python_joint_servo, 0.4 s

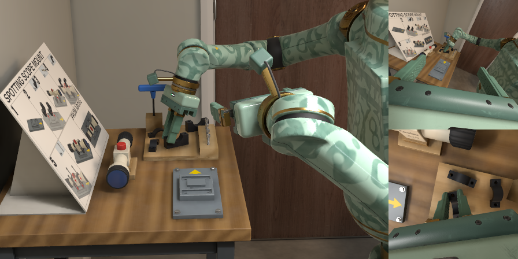R joints 59 52 -52 103 -146 97 -14, 539 -270 43, 31 16 -94, 44 -90 -1, 18. L joints 20 63 18 113 -68 90 -67, 396 285 327, 19 -96 -18, -97 -21 10, 110. Torso joints 319. Base. Camera 510 1241 666, -2 -93 -37, -100 3 -1
right.servo_j([1.022, 0.901, -0.905, 1.803, -2.546, 1.687, -0.237])
right.gripper.move(0.018)
left.servo_j([0.352, 1.103, 0.316, 1.976, -1.191, 1.567, -1.169])
left.gripper.move(0.110)
torso.move(0.319)
base.move(0.000, 0.000, 0.000)

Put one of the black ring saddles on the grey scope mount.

right.servo_j([1.121, 0.871, -0.936, 1.856, -2.584, 1.815, -0.167])
right.gripper.move(0.000)
left.servo_j([0.351, 1.103, 0.317, 1.975, -1.191, 1.568, -1.170])
